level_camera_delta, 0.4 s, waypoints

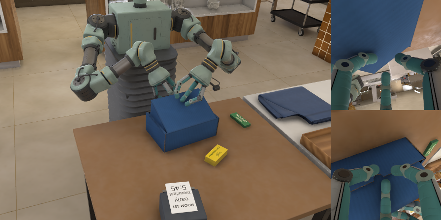R 61 714 1144, 55 79 -28, 80 -59 -8, 24, tips 0 -22 145, 16 9 144, -17 9 144. L 98 650 1046, -57 74 -34, 64 14 -75, 36, tips 0 26 146, 22 -13 147, -23 -13 146. Base. Camera 815, 2 56 83, 100 -4 0

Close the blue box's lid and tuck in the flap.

R466459497503503497497t500498502i504502502m497502502 L502525511493493497504t500500500i507498500m500500500 B500500500
